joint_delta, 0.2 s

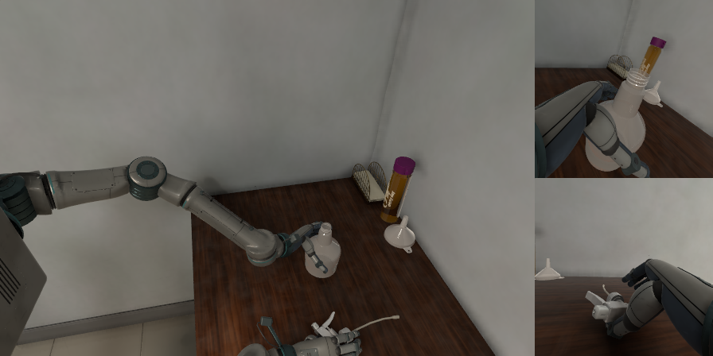R joints 61 10 90 45 -54 36 -29, 784 12 37, 65 49 -58, 75 -34 56, 73, tips 15 4 122, 22 91 122, 4 92 123, -12 92 119, -28 91 104. L joints 83 28 66 58 3 57 -23, 805 250 79, 81 -23 -54, -30 -95 -4, 93, tips 14 26 115, 21 -119 109, 4 -121 113, -12 -124 107, -28 -112 90. Torso joints 757. Camera 583 -388 868, 6 78 -63, 100 -8 -1

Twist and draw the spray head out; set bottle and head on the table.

R499512499534516521469502t500498500i500501500m500501500r500501500l500502499 L496519515528481515493500t501511491i500488490m500490491r500492493l497490490 T499
